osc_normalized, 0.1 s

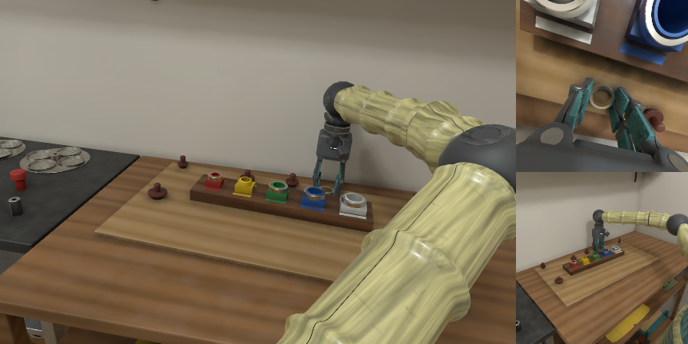R 908 -370 31, -1 0 -100, 5 100 0, 38. Base. Camera 15 -314 461, 90 13 -42, 18 -98 7

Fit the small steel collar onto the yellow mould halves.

[0.002, 0.005, 0.050, 0.000, 0.000, 0.000, 0.41, 0.000, 0.000, 0.000]
